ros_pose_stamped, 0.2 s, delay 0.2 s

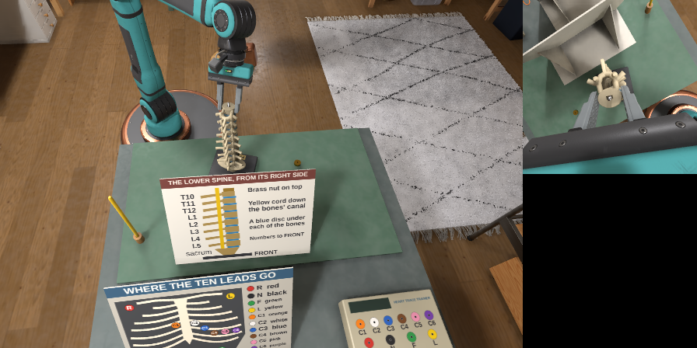R 204 593 340, 36 17 -92, 42 -91 0, 37. Base. Camera 672 1024 989, -45 -29 -84, -60 80 4
pose: {position: {x: 0.2039, y: 0.5932, z: 0.3405}, orientation: {x: -0.956, y: -0.210, z: -0.198, w: 0.043}}
gripper: {position: 0.0371}
base: {forward: 0.0000, left: 0.0000, turn_left: 0.000}

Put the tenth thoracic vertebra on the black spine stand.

pose: {position: {x: 0.2042, y: 0.5932, z: 0.3399}, orientation: {x: -0.956, y: -0.211, z: -0.198, w: 0.044}}
gripper: {position: 0.0511}
base: {forward: 0.0001, left: 0.0002, turn_left: 0.000}
